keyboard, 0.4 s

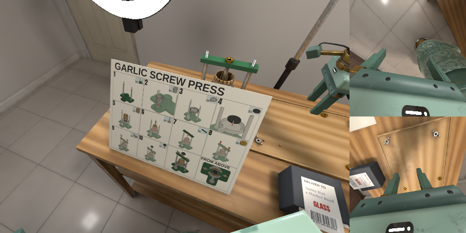R 405 327 311, 0 100 1, 36 -1 93, 46. L -376 647 -62, 0 100 0, 97 0 23, 110. Base. Camera 1303, 0 78 63, 100 0 0

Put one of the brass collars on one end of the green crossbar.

R> d63 f42 s49
